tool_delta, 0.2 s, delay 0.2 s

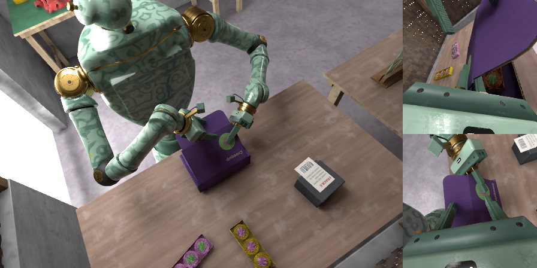R -79 728 458, 52 80 29, 51 -2 -86, 68. L -14 804 449, -58 37 -72, -31 72 62, 9. Base. Camera 945, -12 85 51, 99 14 0

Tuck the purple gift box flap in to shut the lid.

R476494535490500494501 L501499500500500499491 B500500500
